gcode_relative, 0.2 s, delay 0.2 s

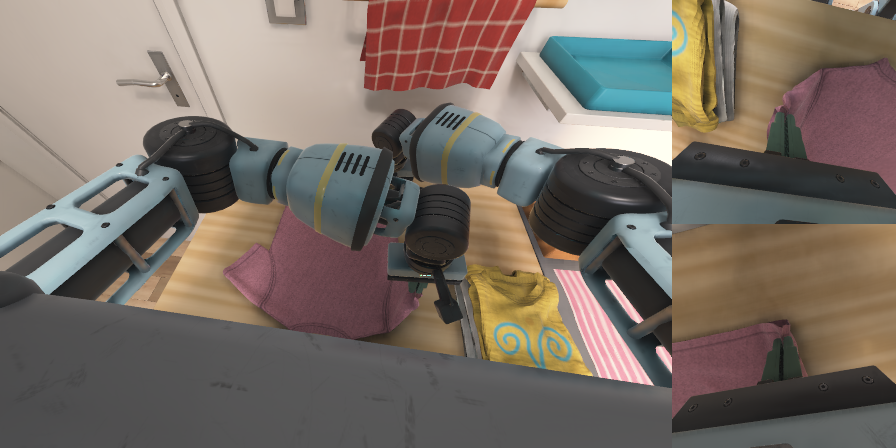R 649 -67 46, 23 -9 -97, -1 -100 9, 2. L 356 -118 90, 1 -14 -99, 0 99 -14, 2. Base. Head 8 55. Camera 170 10 535, 57 8 -82, 14 -99 0

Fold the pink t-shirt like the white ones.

T1 G91 G1 X-0.5 Y10.1 Z4.5 A-1.9 B-1.6 C0.1 S1.6
T2 G91 G1 X-0.1 Y26.8 Z10.0 A-2.2 B0.0 C0.0 S0.0
